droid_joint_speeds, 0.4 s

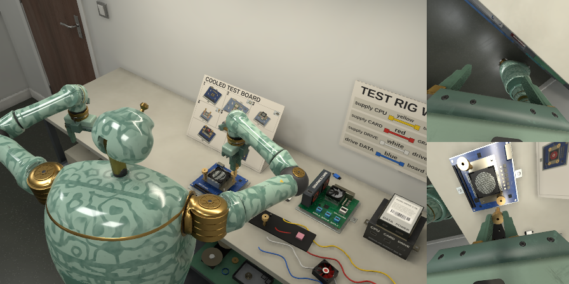R joints 85 45 -70 104 130 -129 -141, 487 -221 992, 0 0 -100, 90 -43 0, 22. L joints 104 73 -80 121 146 -129 95, 396 339 1064, 0 0 -100, 0 -100 0, 110. Torso joints 308. Base. Camera -532 -437 1981, 73 22 -64, 27 -96 -2

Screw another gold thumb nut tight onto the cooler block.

[0.06, -0.70, -0.02, -0.67, -0.15, -0.06, -0.25, 0.85, 0.00, 0.00, 0.00, 0.00, 0.00, 0.00, 0.00, 0.00, 0.000, 0.000, 0.000, 0.000]
